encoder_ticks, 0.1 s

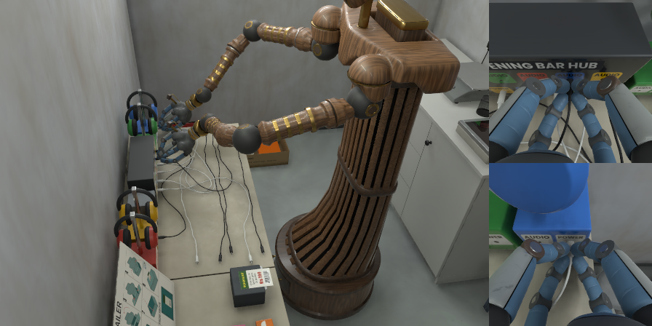R joints 57 86 -129 90 1 -28 -119, 859 -437 53, 80 1 -60, -41 -71 -57, 11, tips 0 -15 179, 14 0 178, 0 16 179, -14 -1 179. L joints 9 79 -111 84 22 -69 -123, 857 -96 113, 80 0 -59, 42 -71 57, 13, tips 0 15 179, 14 0 179, 0 -17 179, -15 0 179. Torso joints 416. Base. Camera 723 1539 1381, -12 -76 -63, -99 15 1
2694,3025,581,3072,2064,1726,690,11,0,-15,179,14,0,178,0,16,179,-14,-1,179,2154,2945,784,3008,2300,1268,651,13,0,15,179,14,0,179,0,-17,179,-15,0,179,416,0,0,2048

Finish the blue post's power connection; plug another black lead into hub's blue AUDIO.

2702,3020,585,3079,2052,1719,691,26,0,-25,178,25,0,179,-1,22,174,-25,2,177,2155,2944,782,3012,2289,1261,659,29,0,25,179,25,0,179,0,-24,175,-27,-1,177,415,1,0,2049
